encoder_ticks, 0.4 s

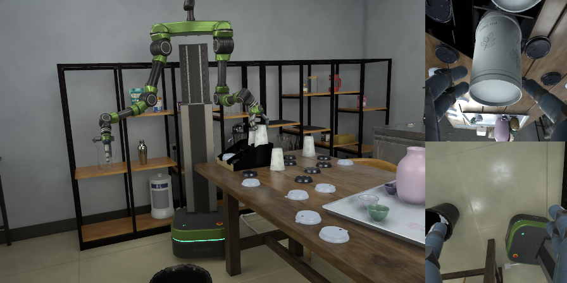R joints 47 16 61 40 -62 103, 464 -544 874, 0 0 -100, -97 -26 0, 126, tips 0 -74 145, 12 73 147, -12 73 147. L joints 22 -16 116 -41 -81 -79, 390 424 1007, 37 16 -91, -42 91 -1, 71, tips 0 45 145, 12 -44 147, -12 -42 147. Torso joints 819. Base. Camera 2404 94 1276, -99 1 -17, 2 100 -5
2586,2228,2746,2501,1338,3225,126,0,-74,145,12,73,147,-12,73,147,2299,1864,3370,1580,1122,1154,71,0,45,145,12,-44,147,-12,-42,147,819,0,0,2048

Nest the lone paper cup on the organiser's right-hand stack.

2585,2229,2744,2501,1339,3225,126,0,-75,145,12,74,146,-12,73,147,2311,1961,3317,1607,1112,978,115,0,67,145,12,-65,147,-12,-65,147,819,0,0,2048
